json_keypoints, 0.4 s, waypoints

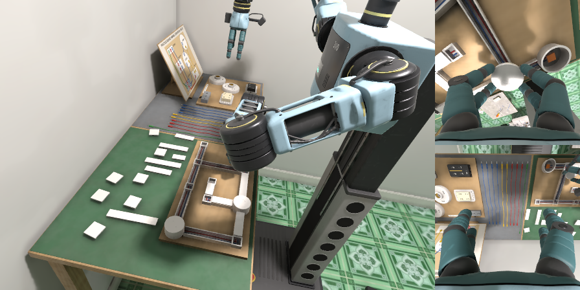R 391 -265 360, 0 0 -100, 0 100 0, 112, tips 19 -66 131, 19 66 131, -19 66 131, -19 -66 131. L 301 30 75, 0 1 -100, -51 -86 -1, 39, tips 19 27 130, 19 -28 131, -19 -28 131, -19 28 130. Base. Camera 340 716 658, 6 -79 -62, -98 -15 10
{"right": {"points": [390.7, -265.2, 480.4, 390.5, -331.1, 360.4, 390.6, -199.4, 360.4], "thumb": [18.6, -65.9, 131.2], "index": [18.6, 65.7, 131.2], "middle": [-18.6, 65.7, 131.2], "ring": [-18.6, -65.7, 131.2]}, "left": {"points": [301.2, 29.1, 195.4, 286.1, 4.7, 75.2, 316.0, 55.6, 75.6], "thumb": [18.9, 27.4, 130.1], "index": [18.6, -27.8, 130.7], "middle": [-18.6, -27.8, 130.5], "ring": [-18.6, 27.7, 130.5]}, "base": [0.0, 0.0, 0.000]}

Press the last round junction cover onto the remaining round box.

{"right": {"points": [390.7, -266.1, 480.2, 390.5, -331.8, 360.1, 390.6, -200.1, 360.2]}, "left": {"points": [275.6, -54.3, 192.2, 264.3, -73.3, 72.2, 286.8, -35.2, 72.2], "thumb": [18.7, 19.2, 128.1], "index": [18.6, -13.6, 127.1], "middle": [-18.6, -13.5, 126.9], "ring": [-18.6, 12.7, 126.5]}, "base": [0.0, 0.1, 0.000]}
